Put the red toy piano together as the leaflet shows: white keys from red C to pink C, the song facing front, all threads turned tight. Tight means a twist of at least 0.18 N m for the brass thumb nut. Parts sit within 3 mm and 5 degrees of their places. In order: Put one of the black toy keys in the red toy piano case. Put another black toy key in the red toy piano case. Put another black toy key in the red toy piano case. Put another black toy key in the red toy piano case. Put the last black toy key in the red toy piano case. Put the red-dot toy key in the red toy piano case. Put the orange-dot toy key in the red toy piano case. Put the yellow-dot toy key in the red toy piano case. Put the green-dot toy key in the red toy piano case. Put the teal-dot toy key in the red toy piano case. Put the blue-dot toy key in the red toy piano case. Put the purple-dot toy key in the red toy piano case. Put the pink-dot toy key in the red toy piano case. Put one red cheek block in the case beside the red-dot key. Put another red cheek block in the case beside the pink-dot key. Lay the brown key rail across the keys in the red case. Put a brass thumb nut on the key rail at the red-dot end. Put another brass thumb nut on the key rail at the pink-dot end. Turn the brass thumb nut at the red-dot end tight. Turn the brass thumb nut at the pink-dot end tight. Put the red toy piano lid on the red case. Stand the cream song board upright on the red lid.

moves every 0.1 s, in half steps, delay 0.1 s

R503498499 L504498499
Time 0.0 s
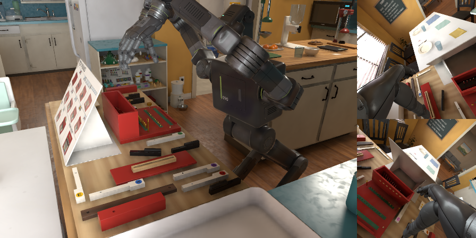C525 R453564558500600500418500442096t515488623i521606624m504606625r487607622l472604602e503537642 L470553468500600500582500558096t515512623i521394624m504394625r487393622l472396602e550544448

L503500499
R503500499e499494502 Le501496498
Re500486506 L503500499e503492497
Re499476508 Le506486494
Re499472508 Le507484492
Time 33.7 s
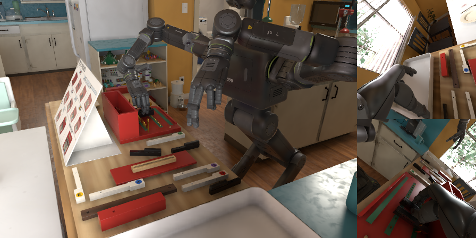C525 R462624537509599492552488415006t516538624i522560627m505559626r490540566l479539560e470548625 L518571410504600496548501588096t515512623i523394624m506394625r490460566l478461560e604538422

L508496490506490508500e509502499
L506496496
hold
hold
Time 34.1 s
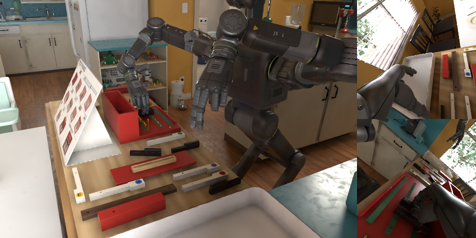C525 R462624537509599492552488415006t516538624i522560627m505559626r490540566l479539560e470548624 L519570408500600500542500591096t515512623i523394624m506394625r490460566l478461560e607539422

hold
hold
hold
L502496505
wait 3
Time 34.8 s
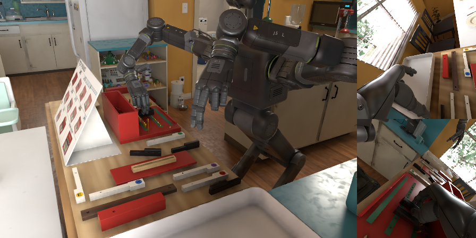C525 R462624537509599492552488415006t516538624i522560627m505559626r490540566l479539560e470548624 L519570408500600500542500591096t515512623i523394624m506394625r490460566l478461560e607539422

Rt497500500i500494498m499499499 L506510502500490500500t500497501i500506501m500503500
R502498501500498500500t499500500i500498500m500499500 L511526506500478500500t500492501i500511501m500508500
Rt500500499i500501500m500501500 L518560510500462500500t500488501i500514501m500512500
R502496501t501501499i500502500 L523588514500450500500t500489500i501512500m500512500
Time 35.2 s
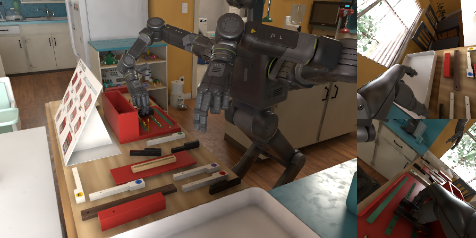C525 R462624537509599492552488416009t515535625i522560627m505559626r490540566l479539560e470548624 L520574409500600500533500594090t515506624i523404626m506400625r490460566l478461560e606539422

R502490501t501500500i499503500m500502500 L530608519500444500500t500489500i501511500m500512500e481520494
R502482501t500498500i499503500m500502500 L533612520500442500500t500488500i500511500m500512500
R502470501t500495500i500505499m500505499 L539612522500440500500t500486500i500512500m500512500
R501462503499502502500t499495500i501503499m501503499 L542606525500440500500t500488500i500512500m500512500
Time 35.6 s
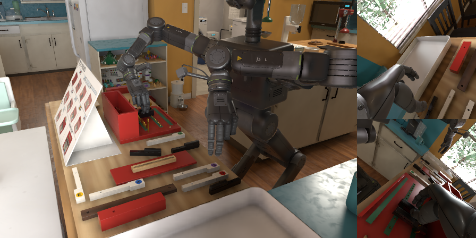C525 R462621537509599492552488416013t516534624i521564627m505562626r490540566l479539560e470547625 L526596412500600500495500600060t515491624i524419626m506415625r490460566l478461560e603544421

R499460508501510503500i502501499 L542600525500440500500t500490500i500512500m500512500e468536493
R496462518503522503500i502499500 L540596524500442500500t500491500i500506500m500512500e468534495
R486454535507536504500i501498500 L531578519500456500500t500491500i500506500m500505500
R479440550508546507500 L520556511500472500500t500492500m500505500
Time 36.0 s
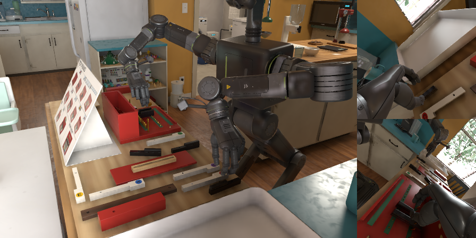C525 R461614539507600493544490411019t515530624i523565626m506564625r490540566l479539560e473544629 L534617417500600500456500590033t515478624i524431626m506431625r490460566l478461560e597551419

R477428555509552505500e558478564 L511532504t500496500m500504500
R478424552509550505500 Lt500500499i500502500m500501500
R483444538509542503500 L502498501t500493498i499505499m500504499r500499499l501499498
R490468524508530503500 Lt500499500i500500499m500501500r500499500l501500499
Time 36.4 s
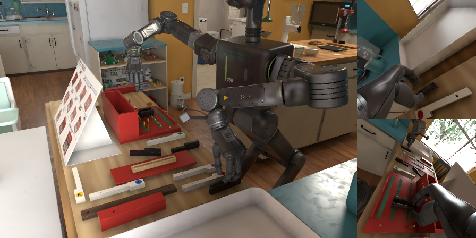C525 R455600550501600497511497401019t515530624i523564626m506564625r490540566l479539560e484540641 L535622418500600500449500586024t515473624i524435626m506434625r490460566l478461560e595555418

R496488511506516502500 Li500499500
R499494504 Lr500500501
hold
hold
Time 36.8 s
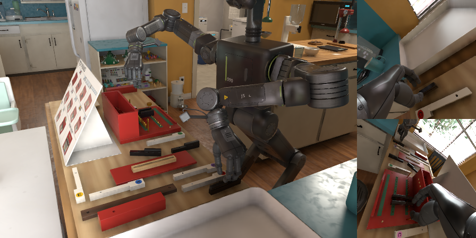C525 R454598552500600500501500400019t515530624i523564626m506564625r490540566l479539560e488538644 L535622418500600500449500586022t515472624i524435625m506435625r490460566l479461559e595555418

R502498501500500500500
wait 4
L501500498
hold
hold
hold
L501514503
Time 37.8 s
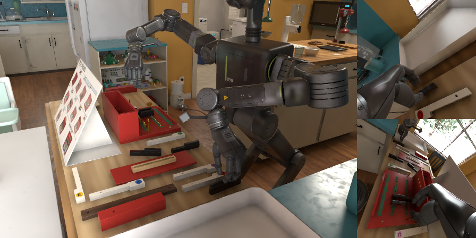C525 R454598552500600500501500400019t515530624i523564626m506564625r490540566l479539560e488538644 L535622418500600500449500586022t515472624i524435625m506435625r490460566l479461559e595555418

L501528504
L501536503e492510499
L500530500e494506500
L500518500
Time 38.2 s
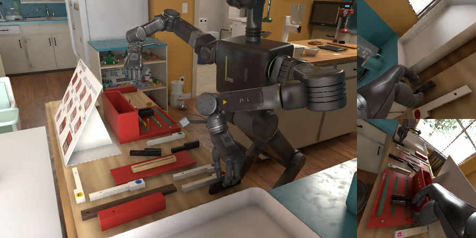C525 R454598552500600500501500400019t515530624i523564626m506564625r490540566l479539560e488538644 L535627419500600500449500586022t515472624i524435625m506435625r490460566l479461559e593557418

L502506501
hold
hold
hold
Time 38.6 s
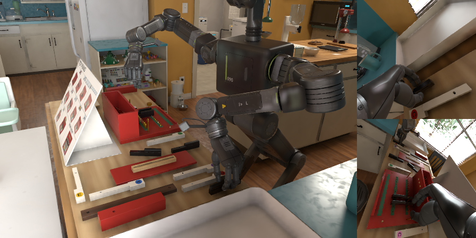C525 R454598552500600500501500400019t515530624i523564626m506564625r490540566l479539560e488538644 L535630419500600500449500586022t515472624i524435625m506435625r490460566l479461559e593558418

Lt501490500i497508500m498508500
hold
Li498508500
Lt500496500i500505500
Lt500493499i500507499m500504499
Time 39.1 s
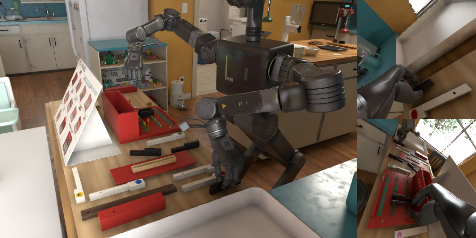C525 R454598552500600500501500400019t515530624i523564626m506564625r490540566l479539560e488538644 L535630419500600500449500586009t516465625i521441626m504441626r490460566l479461559e593558418

Lt500489498i500509497m500505498
Lt500486497i499511496m500506498
Lt500483495i499509496m500506497
Lt500481492m500506496
